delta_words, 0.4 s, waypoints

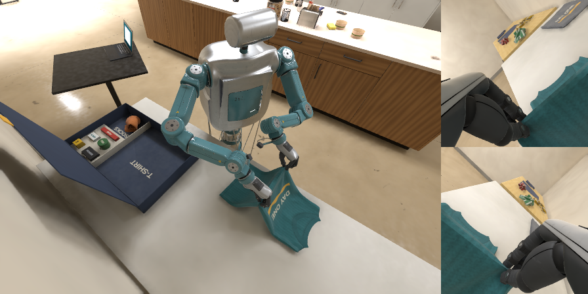R 183 786 343, 15 98 -12, 76 -19 -62, 1, tips 14 36 125, 21 51 126, 4 52 126. L 321 786 512, 14 98 -12, -76 19 62, 0, tips 15 -34 125, 22 -49 125, 3 -49 127. Base. Camera 980, 1 78 62, 100 -1 0

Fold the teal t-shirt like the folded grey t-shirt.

R right 3 up 48 near 2 tipnear 4 cw 2 tipright 5 close 1t504531487i498480490m501489494 L right 11 up 47 near 7 tipnear 4 cw 2 tipright 5t504467486i496518491m502512493 B500500500
